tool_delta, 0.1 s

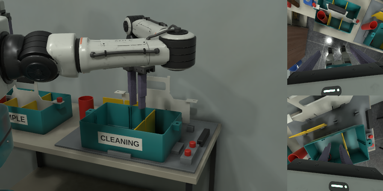R -27 404 1071, 0 100 0, 64 0 -77, 36. L -490 229 1050, 0 100 0, 100 0 7, 128. Base. Camera 1376, -1 33 94, 100 2 0

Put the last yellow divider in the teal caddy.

R509470501500500527501 L500500500 B500500500
